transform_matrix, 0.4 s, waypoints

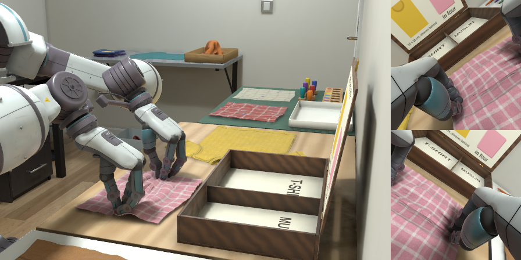R 643 -109 21, -1 0 -100, 100 1 -1, 0, tips 21 47 153, 30 60 154, 6 62 153. L 660 87 21, 1 0 -100, -99 12 0, 0, tips 21 -47 153, 29 -61 154, 6 -61 154. Base. Camera 1055 -945 438, -28 92 -27, 96 29 0
right matrix: -0.007 1.000 -0.007 0.643 1.000 0.007 0.002 -0.109 0.002 -0.007 -1.000 0.021; gripper: 0.000; thumb: 0.021 0.047 0.153; index: 0.030 0.060 0.154; middle: 0.006 0.062 0.153
left matrix: -0.124 -0.992 0.005 0.660 -0.992 0.124 0.003 0.087 -0.003 -0.005 -1.000 0.021; gripper: 0.000; thumb: 0.021 -0.047 0.153; index: 0.029 -0.061 0.154; middle: 0.006 -0.061 0.154
base: 0.000 0.000 0.000

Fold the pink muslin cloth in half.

right matrix: -0.008 1.000 -0.006 0.644 1.000 0.008 0.001 -0.110 0.001 -0.006 -1.000 0.017; thumb: 0.026 0.085 0.135; index: 0.027 0.035 0.142; middle: 0.007 0.052 0.148
left matrix: -0.125 -0.992 0.005 0.661 -0.992 0.125 0.005 0.088 -0.006 -0.004 -1.000 0.017; thumb: 0.026 -0.085 0.136; index: 0.028 -0.036 0.142; middle: 0.007 -0.049 0.148
